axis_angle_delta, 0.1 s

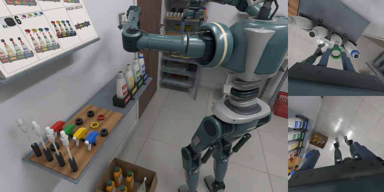R 411 68 355, 0 0 -100, 0 -100 0, 110. L 473 408 260, -1 1 -100, 90 -43 -1, 37. Base. Camera -511 702 611, 78 -28 -56, -33 -94 1

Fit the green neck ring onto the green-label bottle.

right position: 0.0 0.0 0.0
left position: 0.1 -0.1 -0.3; rotation: -0.21 -0.94 -0.27 0.1; gripper: 2.9
